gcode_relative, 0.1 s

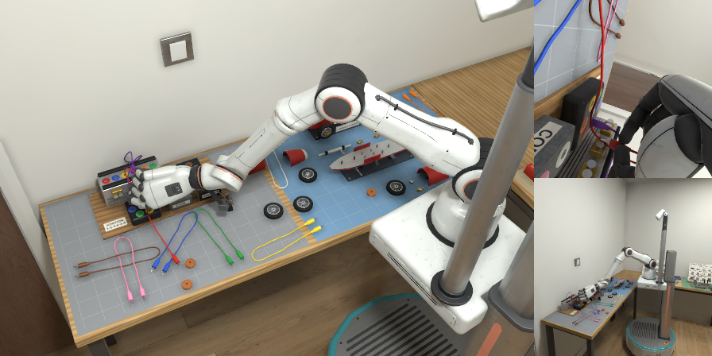R 694 584 94, 91 22 -35, -22 97 3, 0, tips 25 52 155, 26 78 157, 9 64 89, -14 61 79, -31 60 72. Base. Camera -426 862 1269, 58 -37 -73, -54 -84 -1

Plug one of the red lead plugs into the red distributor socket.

G91 G1 X-0.4 Y-0.7 Z-6.4
